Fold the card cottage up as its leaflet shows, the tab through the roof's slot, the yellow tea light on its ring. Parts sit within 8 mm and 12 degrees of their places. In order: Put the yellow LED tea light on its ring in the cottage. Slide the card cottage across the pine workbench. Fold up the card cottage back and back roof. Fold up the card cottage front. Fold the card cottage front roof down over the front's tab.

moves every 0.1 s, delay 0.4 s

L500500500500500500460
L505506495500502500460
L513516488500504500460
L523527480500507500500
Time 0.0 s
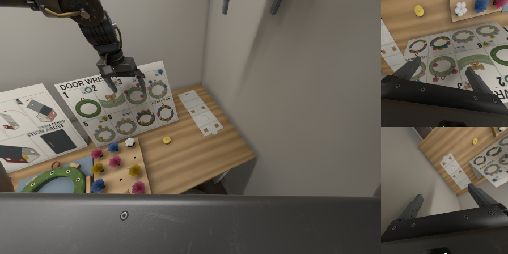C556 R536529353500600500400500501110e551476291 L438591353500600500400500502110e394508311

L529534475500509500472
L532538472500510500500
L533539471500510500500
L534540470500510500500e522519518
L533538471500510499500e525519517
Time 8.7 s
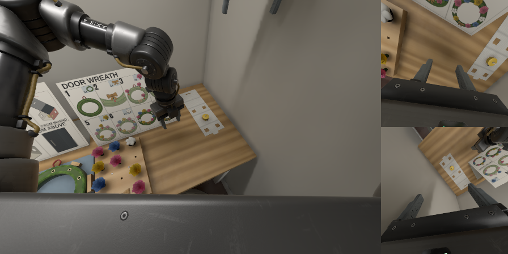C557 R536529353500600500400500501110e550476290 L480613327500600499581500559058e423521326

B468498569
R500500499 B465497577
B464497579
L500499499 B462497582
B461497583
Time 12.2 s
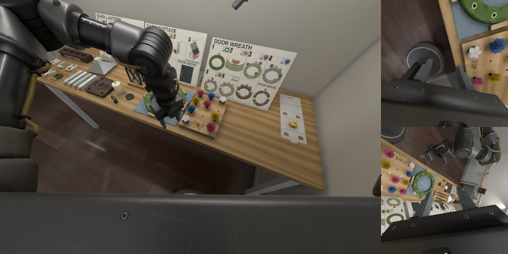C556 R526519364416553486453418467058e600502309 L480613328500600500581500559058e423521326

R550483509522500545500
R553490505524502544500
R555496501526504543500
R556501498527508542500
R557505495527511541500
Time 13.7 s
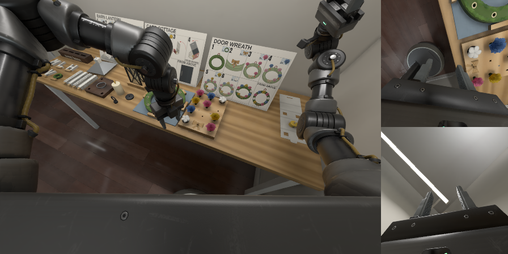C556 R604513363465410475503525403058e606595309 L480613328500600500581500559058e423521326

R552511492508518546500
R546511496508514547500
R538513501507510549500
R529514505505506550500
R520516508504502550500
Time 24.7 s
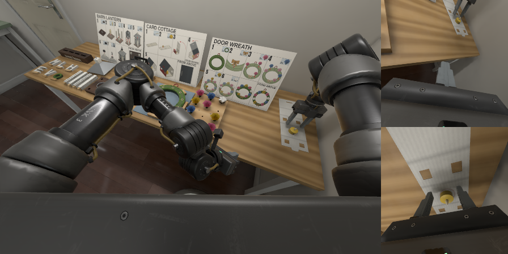C556 R637639345493597478595500468058e597547324 L544620295574559532558466426000e460562328

hold
hold
R500500500
hold
hold
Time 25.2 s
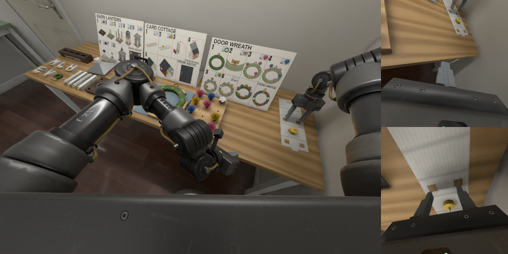C556 R639639353493597478595500468058e608550320 L544620295574559532558466426000e460562328

R502506499
R504511498501501500500
R504513498
R502510499
R500507500
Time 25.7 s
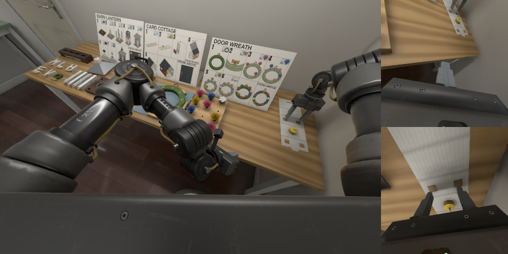C556 R640639353493597478595500468058e608550320 L544620295574559532558466426000e460562328

R499506500
hold
R500503500
hold
R500503500500500501485
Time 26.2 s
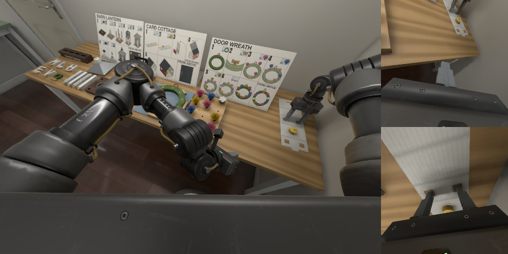C556 R641644352493598479594500467058e610554319 L544620295574559532558466426000e460562328

hold
hold
hold
hold
hold
R499500499
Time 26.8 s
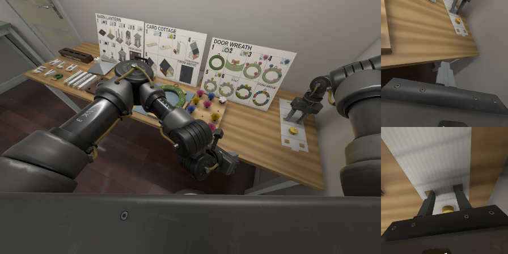C556 R641644353493598479594500467045e610554319 L544620295574559532558466426000e460562328

R499498499
R499498498
R498498497
R496499495500499500500
R495499493
R494500490
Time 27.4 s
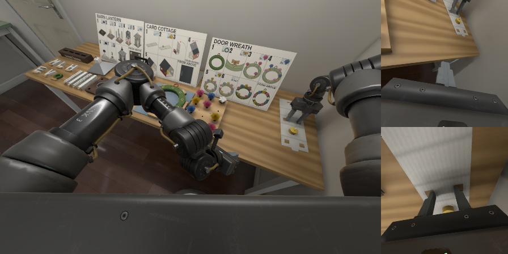C556 R641644352492598479594500467045e609554319 L544620295574559532558466426000e460562328

R494499487
R492499484500499500500
R491499481
R488499479
R487499477500499500500
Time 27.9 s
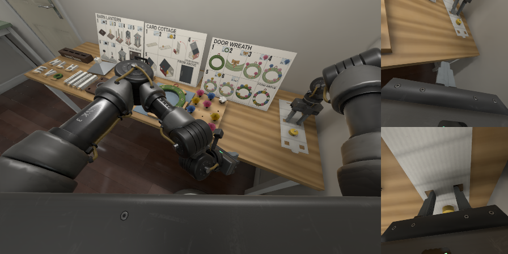C556 R639644349492598479595501468045e602551322 L544620295574559532558466426000e460562328

R486499475e472492508
R485500473499498500500e473492507
R484499472499498500500e474492506
R482499472
R482499473500498499500
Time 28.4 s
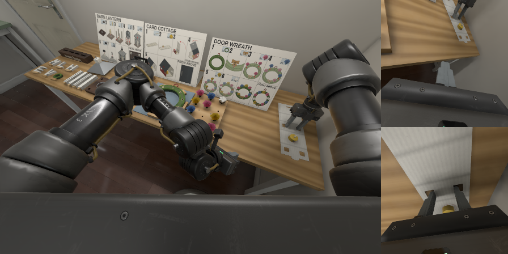C556 R634643340493598480595501470045e589549327 L544620295574559532558466426000e460562328

R480501474499497500500
R478500477499497500500
R476500480499497500500
R473500484500496500500
R471500488500494500500
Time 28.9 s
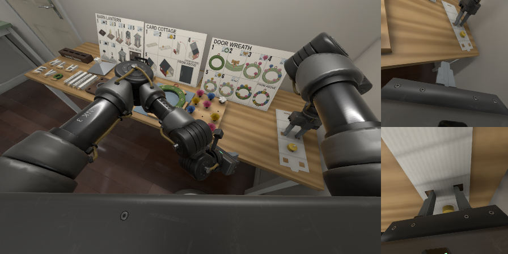C556 R626644327494598479596500472045e576547329 L544620295574559532558466426000e460563328

R469499494500493500500
R469500499499493500500 L502501501
R469500504499493500500 L511506506
R470500507500493500500 L521512512
R470500510500492500500 L530517517
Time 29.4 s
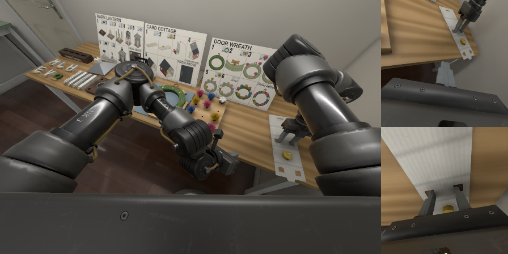C556 R614644319495598479598500480045e561548330 L544620295574559532558466426000e460563328

R470499511500492501500 L534519520e499527494
R471500512500492501500e474491495 L536519520
R472500512500493500500e478485494 L536519520
R474500512500493500500e480487494 L536519519
R475500511500493500500 L535520519
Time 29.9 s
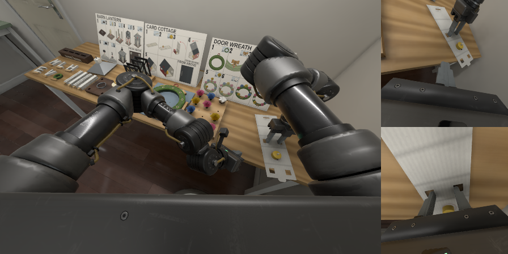C556 R599644321498598478600500492045e546548328 L553625299574559532559466427000e457574327

R479500510500494500500 L528519515
R482500509500495500500e487491495 L520519511
R486500506500496500500e496487497 L510519505500499500500
R490500505500497500500e498487498 L504518502
R494500503500498500500e499493499 L501517500
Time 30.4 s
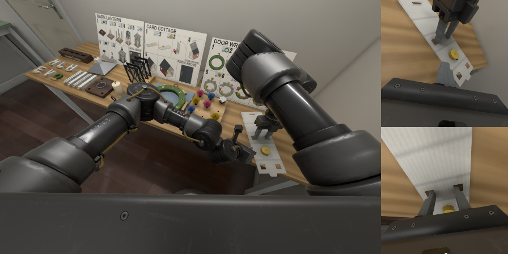C556 R587643327501598478600500504045e536544325 L570634309574559532559466426000e464579323

L500517500
R499497500 L500512500
R501495499
R502495500
hold
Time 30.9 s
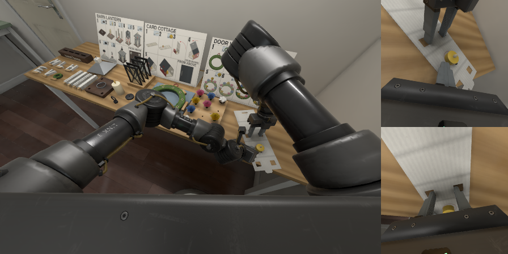C556 R582643330502597478600500509043e534539324 L574642311574559533559466427000e466583321

hold
L501501501500500500500
hold
hold
hold
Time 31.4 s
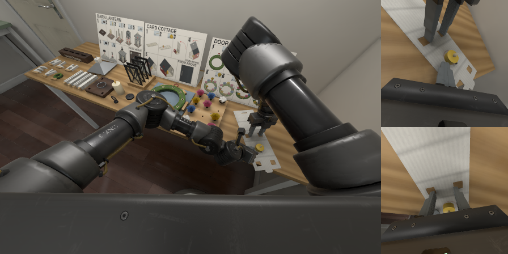C556 R582642330502598478600500509043e534538325 L574642311575557533558465427000e467583321

hold
R501501500500499500513
R502502501
R502504500
R502505500
